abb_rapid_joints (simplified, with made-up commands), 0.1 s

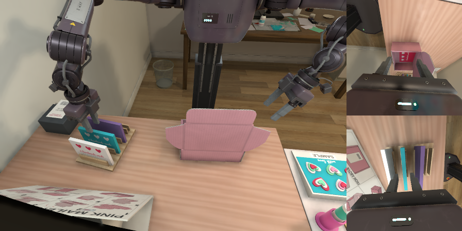R joints 110 48 -131 68 -71 22 29, 559 -425 1008, 0 0 -100, -99 16 0, 32. L joints 93 69 -95 114 -63 15 50, 455 193 1040, 9 -47 -88, 100 5 7, 70. Torso joints 804. Base. Camera 970 -85 1498, -70 -9 -71, -11 99 -2
T_ROB_R: MoveAbsJ [110.3,48.0,-130.5,68.3,-71.1,21.6,28.5], v10, fine, tool0;
T_ROB_R: g_MoveTo 31.9;
T_ROB_L: MoveAbsJ [92.6,69.4,-95.4,114.1,-62.6,15.3,49.6], v10, fine, tool0;
T_ROB_L: g_MoveTo 69.7;
Set_torso [804.5];
Set_base [0.0,0.0,0.0];

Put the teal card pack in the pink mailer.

T_ROB_R: MoveAbsJ [110.3,48.1,-130.5,68.7,-71.1,21.4,28.8], v20, fine, tool0;
T_ROB_L: MoveAbsJ [92.5,69.3,-95.4,114.1,-62.6,15.3,49.6], v10, fine, tool0;
